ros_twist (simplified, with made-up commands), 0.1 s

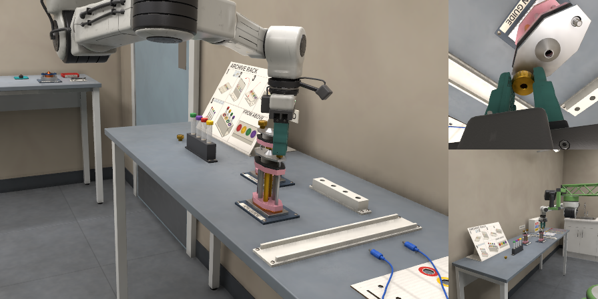R 714 -214 997, 0 0 -100, 57 82 0, 24. Base. Camera 188 -1089 1277, 39 88 -27, 92 -40 3

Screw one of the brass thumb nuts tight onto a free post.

twist: {linear: {x: 0.000, y: 0.000, z: 0.000}, angular: {x: 0.00, y: 0.00, z: -1.97}}
gripper: {position: 0.000}
cmd_vel: {linear: {x: 0.000, y: 0.000}, angular: {z: 0.00}}
